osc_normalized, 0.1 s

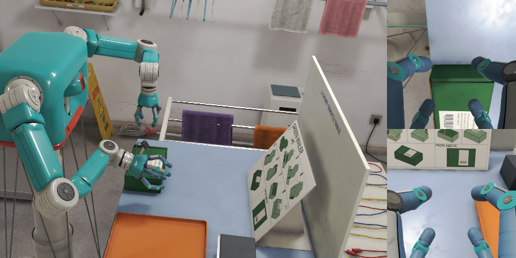R 481 -196 138, 95 -1 -31, -22 -72 -66, 61, tips 0 -37 124, 37 0 124, 0 37 123, -38 0 123. L 370 144 160, 1 1 -100, 70 71 1, 62, tips 0 38 123, 37 0 123, 0 -38 123, -38 0 123. Base. Camera 574 -1538 1087, -1 87 -49, 99 6 9

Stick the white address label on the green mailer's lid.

[0.000, 0.000, 0.000, 0.000, 0.000, 0.000, 0.02, 0.000, 0.000, 0.000, 0.000, 0.000, 0.000, 0.000, 0.000, 0.000, 0.000, 0.000, 0.000, 0.001, 0.020, 0.007, 0.000, 0.000, 0.000, 0.01, 0.000, 0.000, 0.000, 0.000, 0.000, 0.000, 0.000, 0.000, 0.000, 0.000, 0.000, 0.000, 0.000, 0.000, 0.000]
